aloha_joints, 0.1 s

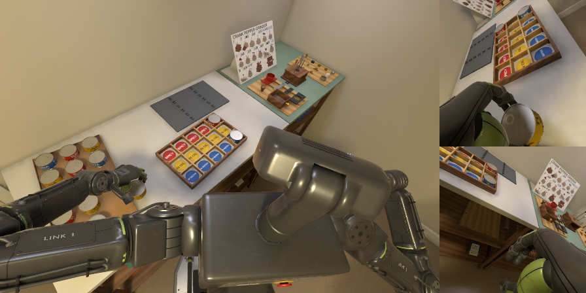R joints -48 49 64 134 88 -73 -15, 275 -399 145, 7 5 -100, 92 38 9, 28, tips 15 25 124, 24 68 125, 6 69 125, -10 40 66, -22 39 59. L joints 33 121 -67 137 105 -17 -23, 263 369 108, -2 1 -100, -86 50 2, 59, tips 15 -8 124, 24 -83 125, 6 -82 125, -10 -42 56, -22 -41 51. Torso joints 459. Base. Camera -90 165 851, 59 -14 -80, -7 -99 12
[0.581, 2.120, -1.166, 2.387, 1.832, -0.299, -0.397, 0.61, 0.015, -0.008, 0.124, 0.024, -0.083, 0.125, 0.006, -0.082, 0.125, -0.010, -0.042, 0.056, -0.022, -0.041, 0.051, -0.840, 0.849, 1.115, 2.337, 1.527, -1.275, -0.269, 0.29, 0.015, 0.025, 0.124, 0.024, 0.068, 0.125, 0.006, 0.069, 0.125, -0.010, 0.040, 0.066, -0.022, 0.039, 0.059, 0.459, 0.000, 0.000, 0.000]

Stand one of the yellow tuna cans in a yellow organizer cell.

[0.516, 1.974, -0.983, 2.408, 1.416, -0.399, 0.129, 0.46, 0.016, -0.027, 0.122, 0.023, -0.073, 0.125, 0.006, -0.073, 0.123, -0.011, -0.042, 0.057, -0.021, -0.041, 0.052, -0.841, 0.847, 1.118, 2.338, 1.529, -1.277, -0.270, 0.30, 0.015, 0.025, 0.124, 0.024, 0.069, 0.125, 0.006, 0.069, 0.125, -0.010, 0.040, 0.065, -0.022, 0.039, 0.059, 0.459, 0.000, 0.000, 0.000]
